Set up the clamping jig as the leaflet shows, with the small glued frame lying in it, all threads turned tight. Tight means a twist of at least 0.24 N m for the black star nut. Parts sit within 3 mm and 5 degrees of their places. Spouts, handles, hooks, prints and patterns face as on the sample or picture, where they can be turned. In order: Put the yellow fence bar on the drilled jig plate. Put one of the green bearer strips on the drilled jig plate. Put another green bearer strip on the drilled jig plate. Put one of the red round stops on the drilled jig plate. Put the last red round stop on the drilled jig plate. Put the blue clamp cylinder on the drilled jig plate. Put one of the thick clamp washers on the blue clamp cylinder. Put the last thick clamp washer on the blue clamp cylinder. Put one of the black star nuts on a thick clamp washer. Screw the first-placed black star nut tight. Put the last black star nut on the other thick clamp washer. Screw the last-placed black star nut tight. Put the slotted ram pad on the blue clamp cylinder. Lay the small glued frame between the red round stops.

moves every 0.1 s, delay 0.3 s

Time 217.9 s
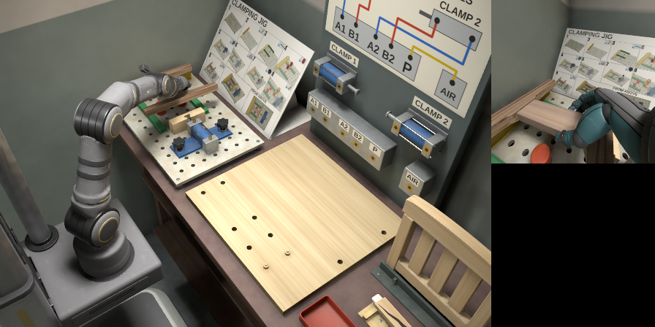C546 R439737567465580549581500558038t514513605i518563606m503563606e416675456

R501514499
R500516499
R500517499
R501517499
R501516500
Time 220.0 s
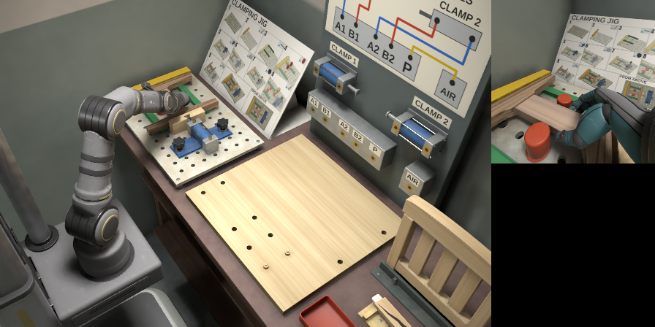C546 R439753567466580549581498559038t514513605i518563606m503563606e416677461

R500499499500500500500t502531491i499483496m500488497
Rt501511498i500494499m500496499
R500498499t500499500i500501500m500501500
R501496500t500499500
R501492500t500498500i500502500m500502500
R501488499t500499500i500502500m500502500
R500482499t500495500i500505500m500505500
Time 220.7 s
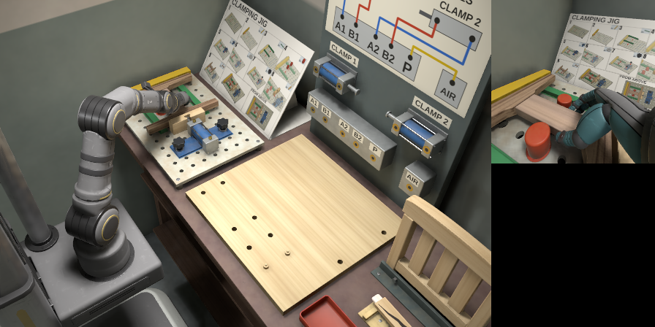C546 R438753567466581548581498559040t514512605i518564606m503564606e416677461

R501476497i500506500m500507500
R505469488t500497500i500504500m500505500
R509465475t499500500m500502500
R514465459t499502500m500499499
R517467448
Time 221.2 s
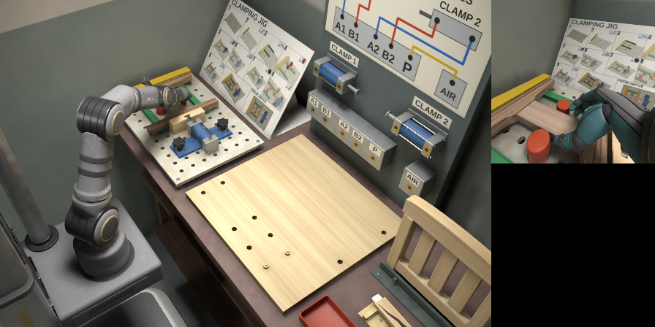C546 R439747567466581548581498559050t513507605i518569606m503569606e416676459

R519472442
R519476441
R518478443
R517478446
R514481456
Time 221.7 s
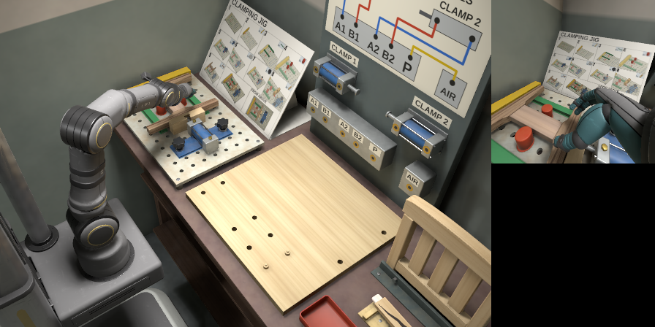C546 R444733550467581549581498559051t513507605i518571606m503571605e411670442

R511486467
R508492480
R505496490
R503498496
hold
